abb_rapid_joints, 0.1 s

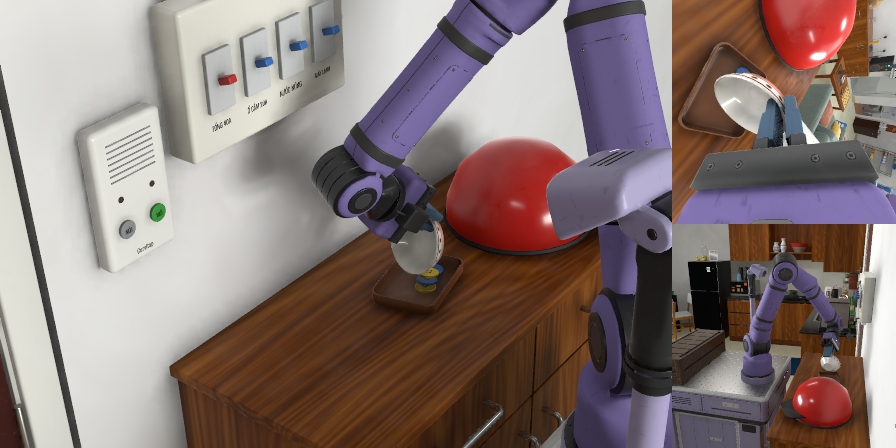R joints -134 -27 -115 134 -66 88 -96, 616 -152 133, -10 -78 -61, -34 -55 76, 8. Camera -192 978 941, 56 -65 -51, -77 -63 -5
MoveAbsJ [-133.9,-27.2,-114.6,133.8,-65.7,88.1,-96.3], vmax, fine, tool0;
g_MoveTo 7.8;

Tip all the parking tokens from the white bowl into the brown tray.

MoveAbsJ [-128.1,-25.4,-108.9,133.8,-61.7,80.2,-99.8], vmax, fine, tool0;
g_MoveTo 0.0;
